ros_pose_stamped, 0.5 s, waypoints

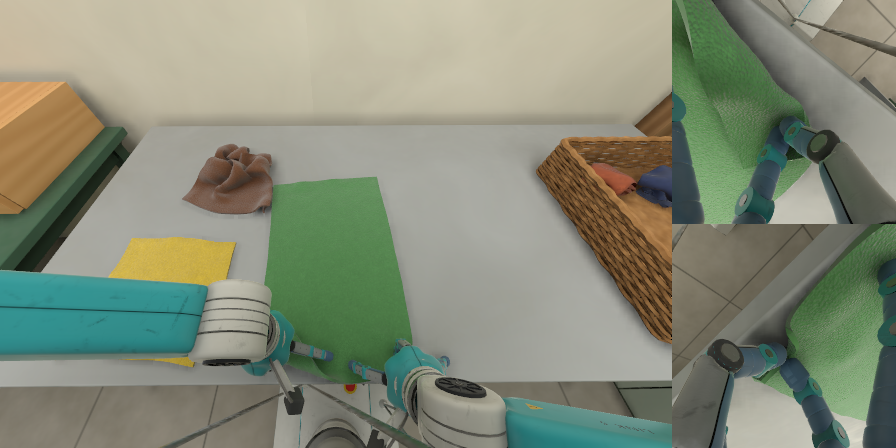R 192 -107 13, 34 1 -94, 94 4 34, 0, tips 0 -7 121, 78 0 121, 0 6 119, -81 0 120. L 215 103 20, 3 1 -100, -99 14 -3, 0, tips 0 6 126, 92 0 112, 0 -3 126, -96 0 109. Base. Head 0 54. Camera 148 0 486, 58 0 -81, 0 -100 0
right_pose: {position: {x: 0.1923, y: -0.1071, z: 0.0130}, orientation: {x: 0.683, y: 0.710, z: 0.120, w: 0.120}}
right_gripper: {position: 0.0000}
right_thumb: {thumb_x: 0.0000, thumb_y: -0.0072, thumb_z: 0.1208}
right_index: {index_x: 0.0775, index_y: 0.0000, index_z: 0.1212}
right_middle: {middle_x: 0.0000, middle_y: 0.0055, middle_z: 0.1194}
right_ring: {ring_x: -0.0807, ring_y: 0.0000, ring_z: 0.1202}
left_pose: {position: {x: 0.2149, y: 0.1032, z: 0.0197}, orientation: {x: -0.654, y: 0.756, z: -0.008, w: 0.016}}
left_gripper: {position: 0.0000}
left_thumb: {thumb_x: 0.0000, thumb_y: 0.0057, thumb_z: 0.1262}
left_index: {index_x: 0.0919, index_y: 0.0000, index_z: 0.1123}
left_middle: {middle_x: 0.0000, middle_y: -0.0025, middle_z: 0.1264}
left_ring: {ring_x: -0.0960, ring_y: 0.0000, ring_z: 0.1086}
base: {forward: 0.0000, left: 0.0000, turn_left: 0.000}
head: {pan: -0.001, tilt: 0.950}

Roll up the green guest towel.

right_pose: {position: {x: 0.1905, y: -0.1069, z: 0.0173}, orientation: {x: 0.664, y: 0.735, z: 0.096, w: 0.095}}
right_thumb: {thumb_x: 0.0000, thumb_y: 0.0037, thumb_z: 0.1139}
right_index: {index_x: 0.0803, index_y: 0.0000, index_z: 0.1193}
right_middle: {middle_x: 0.0000, middle_y: -0.0084, middle_z: 0.1095}
right_ring: {ring_x: -0.0867, ring_y: 0.0000, ring_z: 0.1162}
left_pose: {position: {x: 0.2148, y: 0.1041, z: 0.0266}, orientation: {x: -0.654, y: 0.756, z: -0.007, w: 0.015}}
left_thumb: {thumb_x: 0.0000, thumb_y: 0.0107, thumb_z: 0.1236}
left_index: {index_x: 0.0958, index_y: 0.0000, index_z: 0.1085}
left_middle: {middle_x: 0.0000, middle_y: -0.0116, middle_z: 0.1249}
left_ring: {ring_x: -0.0957, ring_y: 0.0000, ring_z: 0.1084}
